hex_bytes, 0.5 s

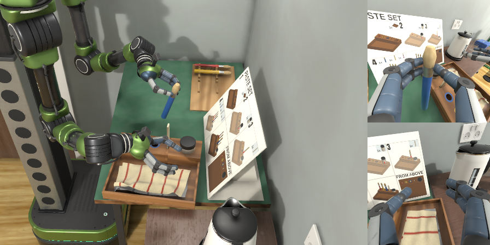R 0 830 748, 93 32 -17, -18 0 -98, 69, tips 0 -44 145, 12 42 147, -12 43 146. L -13 789 1032, 74 29 -61, -61 -10 -79, 17, tips 0 16 144, 12 -17 147, -12 -17 146. Base. Camera 1017, 2 67 74, 100 -3 0

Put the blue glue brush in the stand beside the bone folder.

8008008008008008007208008008008008008008008008006FFC67898707AC892BFBA800800800800800800800800800800800800
